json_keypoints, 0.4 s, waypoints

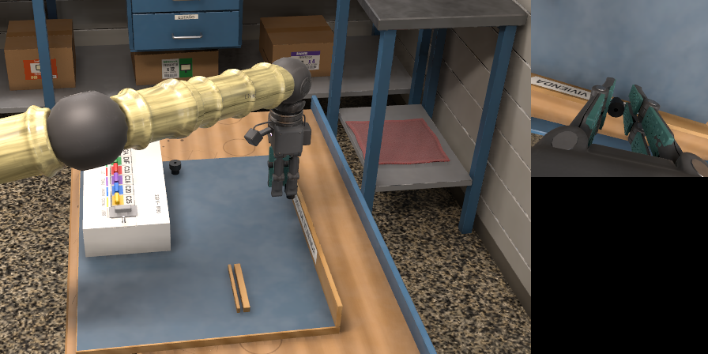R 965 -245 109, 0 -1 -100, 28 96 -1, 24. Camera 259 -1454 1050, 40 73 -55, 89 -46 4
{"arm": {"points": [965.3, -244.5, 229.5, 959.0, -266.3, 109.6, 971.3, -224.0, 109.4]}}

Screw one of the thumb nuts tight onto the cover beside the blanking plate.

{"arm": {"points": [886.2, -242.2, 275.6, 886.0, -260.9, 155.7, 885.8, -225.1, 155.5]}}
